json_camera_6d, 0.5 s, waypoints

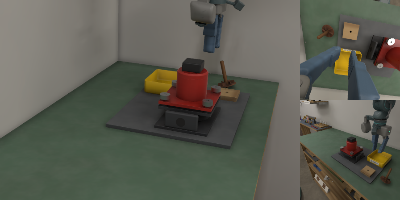R 176 -154 1341, -4 93 36, -43 31 -85, 27. Camera 488, 4 -93 -36
{"arm": {"position": [0.176, -0.154, 1.341], "rotation": [0.904, 0.186, -0.386, -0.427, 0.306, -0.851], "gripper": 0.027}}

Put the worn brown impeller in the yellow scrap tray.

{"arm": {"position": [0.233, -0.150, 1.452], "rotation": [0.843, 0.221, -0.490, -0.536, 0.285, -0.794], "gripper": 0.027}}
